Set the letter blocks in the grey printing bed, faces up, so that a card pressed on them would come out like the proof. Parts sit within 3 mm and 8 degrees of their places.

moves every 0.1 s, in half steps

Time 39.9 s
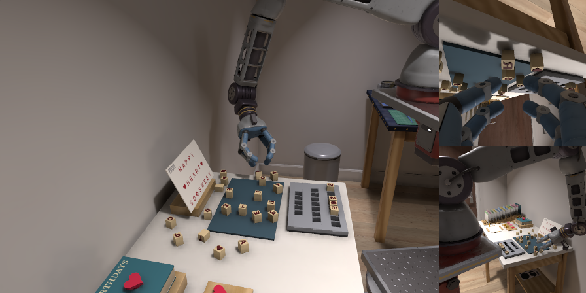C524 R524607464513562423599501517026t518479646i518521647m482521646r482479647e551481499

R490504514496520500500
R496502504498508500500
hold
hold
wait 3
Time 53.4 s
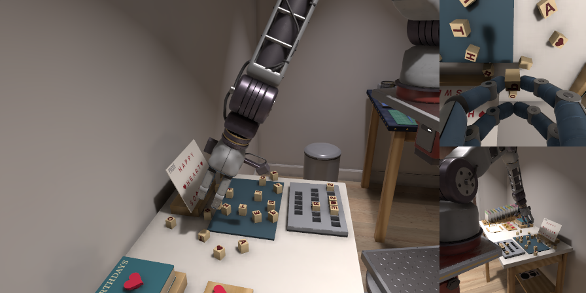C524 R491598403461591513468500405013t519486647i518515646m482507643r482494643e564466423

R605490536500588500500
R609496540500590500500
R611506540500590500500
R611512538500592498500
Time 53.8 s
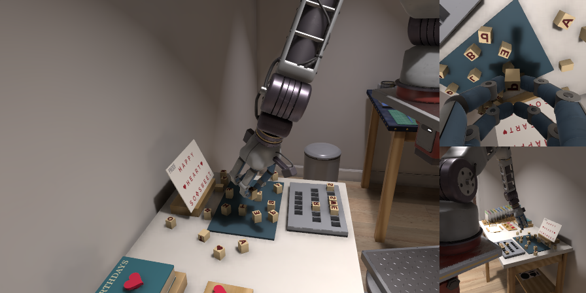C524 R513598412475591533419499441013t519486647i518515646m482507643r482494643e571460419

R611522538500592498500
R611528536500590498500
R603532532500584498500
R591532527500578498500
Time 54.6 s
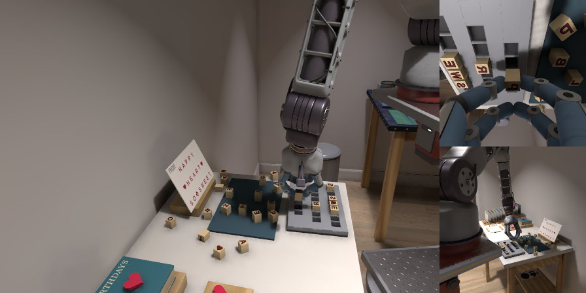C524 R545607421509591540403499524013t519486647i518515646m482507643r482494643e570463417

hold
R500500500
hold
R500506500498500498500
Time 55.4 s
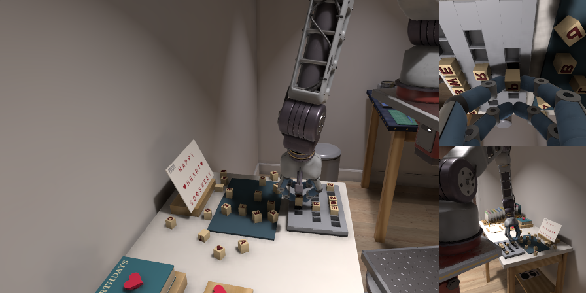C524 R545611422512592539403502525013t519486647i518515646m482507643r482494643e568466417

R500520500
R502516500
R500512500
R500508500
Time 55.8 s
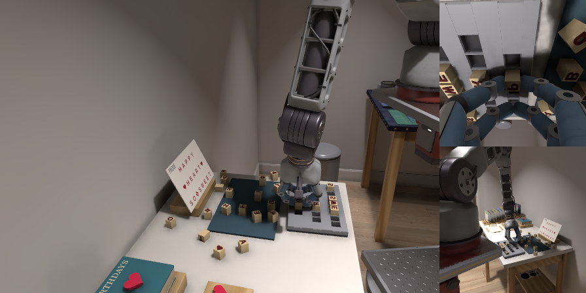C524 R545614422512592539403502525013t519486647i518515646m482507643r482494643e567469416

R500504500
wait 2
R500502500t500505498i500492498m500498499r500502499
Rt500501500i500499500m500499500r500501500
Rt500499500i500501500m500501500r500499500
R500500500
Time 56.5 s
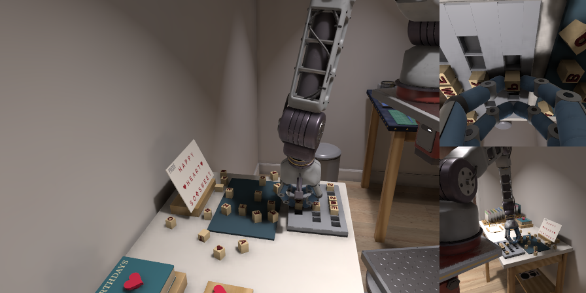C524 R545615422511592539403502525015t519485647i518516647m482508644r482493644e567469416

R500498500t500499500i500501500m500501500r500499500
R500496500i500501500m500501500r500499500
R500490500t500496500i500504500m500504500r500496500
R500482500t500495500i500505500m500509502r500491502
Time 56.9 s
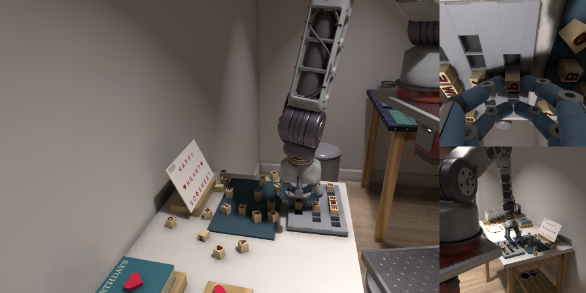C524 R545614422511592539403502525019t519483647i518518647m482509644r482492643e567468416

R500472500m500510502r500490502
R496468500i500501500m500508502r500491502
R482476497498502500500
R460486491496502502500m500503501r500496501
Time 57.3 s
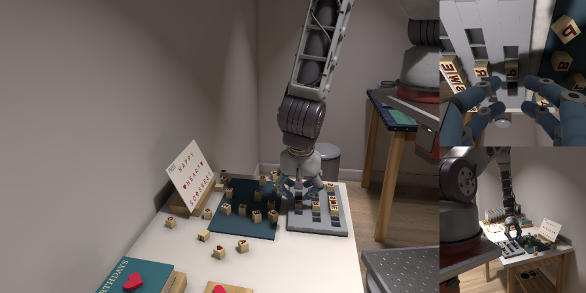C524 R544608421512592538403502525026t519479647i518521647m482519646r482481646e569464418

R427490480492504506500
R401488471490506508500
R381488464486506510500
R371490460486506510500
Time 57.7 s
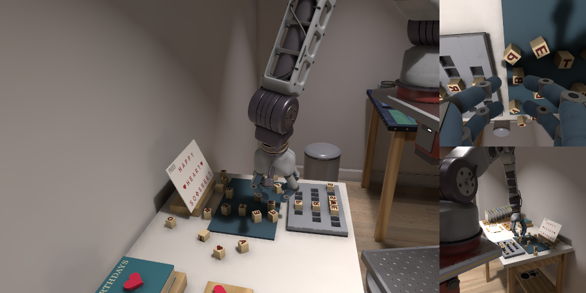C524 R525606416508595531404499529026t519479647i518521647m482520646r482479646e565467421

R366494457486506510500
R368496455486506512500
R368498457484506513500
R366500459484506513500
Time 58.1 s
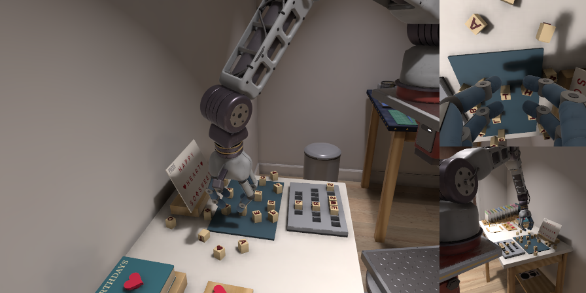C524 R498605407502598522406495533026t519479647i518521647m482521646r482479646e558478423

R365506463486506512500
R367508471486506514500
R375514486486506514500
R390518506488504512500
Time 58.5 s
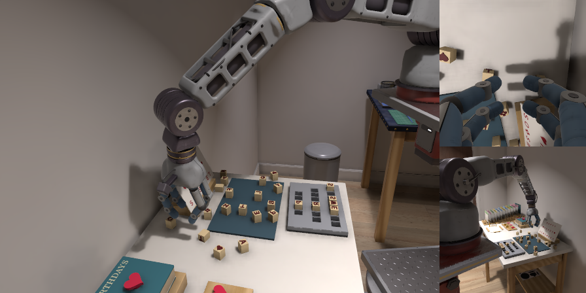C524 R471606401495599513408490538026t519479647i518521647m482521646r482479646e551499426

R423520523492502508500
R455516532494502506500
R481508523
hold
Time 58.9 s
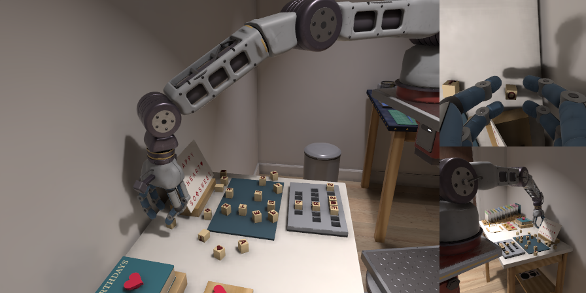C524 R460609405491599508409488540026t519479647i518521647m482521646r482479646e547511430

hold
hold
R502514500
R502526500500502502500
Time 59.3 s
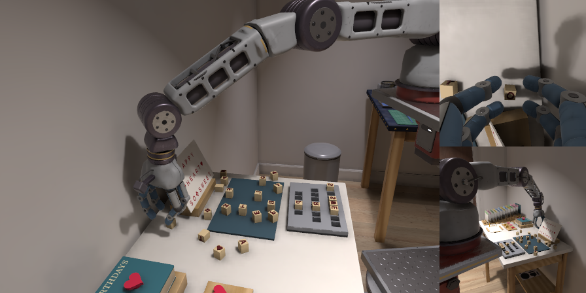C524 R460610405491599508409488540026t519479647i518521647m482521646r482479646e547511430

R502538500
R500536500
R500530500
R500520500
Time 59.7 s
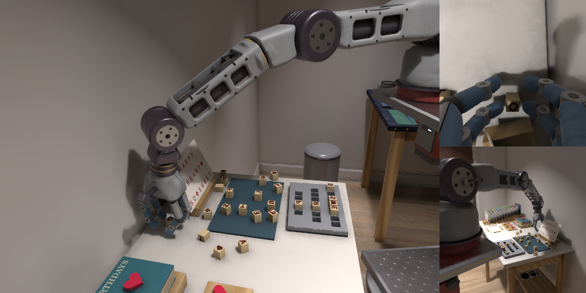C524 R460618406490599509410487541026t519479647i518521647m482521646r482479646e547517430

hold
hold
hold
R500502502t500503499i500498500m500499500r500501500
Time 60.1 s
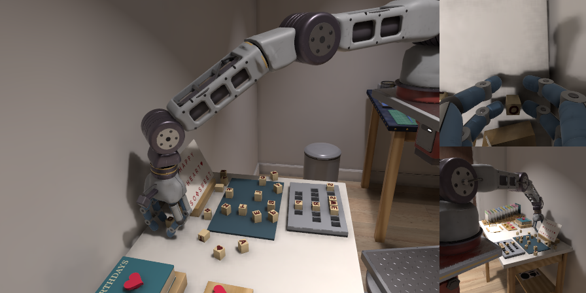C524 R460618405490599508410487541026t519479647i518521647m482521646r482479646e547518430

R500504502t500506499i500495500m500495500r500504500
R500502502t500505500
Rt500504500i500495500m500495500r500504500
R500496500t500504500i500495500m500495500r500504500
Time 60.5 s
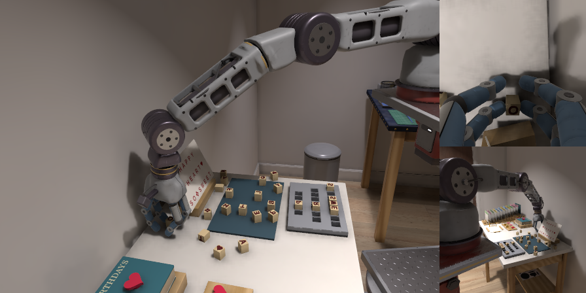C524 R460619406490599508410487541014t519485646i518515647m482516647r482483646e547518430

R500496500r500504500
R500482500t500501500i500497499m500497499r500503499
R500470500t500503498i500494497m500492496r500508497
R500454500t500507497i500489495m500487494r500513495
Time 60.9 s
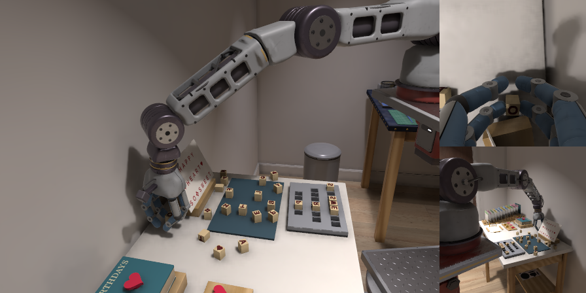C524 R460614406490599508410487541005t519489645i518510645m482514646r482484646e547514430

R504450498
R518458485
R537474473500500498500t500499500i500501500m500492497r500508497
R571484472t500496501i500505502m500497499r500504498
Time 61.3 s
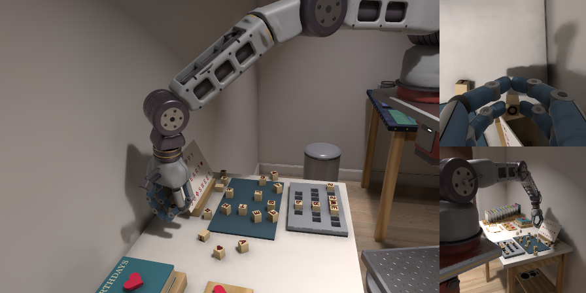C524 R465607402490599508409488541000t519491644i518506643m482514646r482484646e549503429

R597482481i500505502
R618488496498512498500t500501500i500499500m500492497r500509497
R627504514496532494500t500505498i500493497m500488495r500513495
R615518518494544490500i500493497
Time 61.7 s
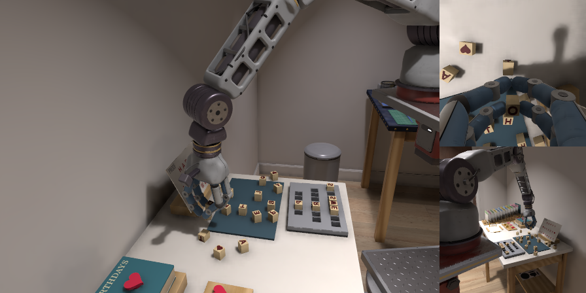C524 R489606402493599508416490553000t519492644i518505643m482514646r482484646e555481426

R588520511494548490500i500496498
R552516504496538492500t500498501i500502501m500493498r500507498
Rt500496502i500505502m500497499r500503499
R504500500i500505502
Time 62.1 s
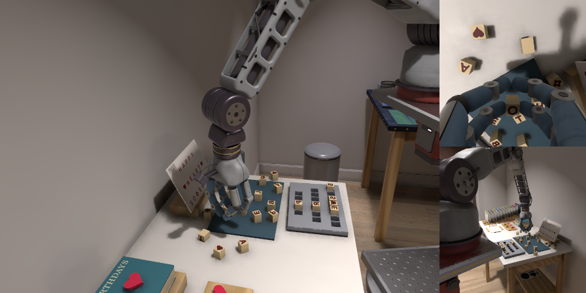C524 R498609403498600506428495570003t519489645i518508644m482514646r482484646e558476426

R500500500500500498500t500501499i500499499m500491497r500509497
Rt500505497i500493497m500487495r500513495
Rt500505498
R500508500i500496498
